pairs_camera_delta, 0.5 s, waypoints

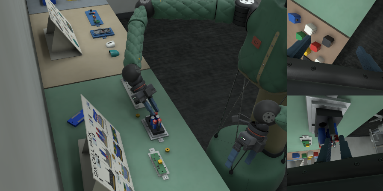R 51 75 1515, 52 85 10, 66 -47 58, 20. L 339 238 1152, -34 87 36, 77 3 64, 110. Base. Camera 1886, 2 -77 -64

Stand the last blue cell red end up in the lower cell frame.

R: position x=-15 y=-73 z=+16 rotation rx=-1.3 ry=-17.0 rz=+9.6 | L: position x=+0 y=+0 z=+0 | base forward=+0 left=+0 turn_left=+0.0
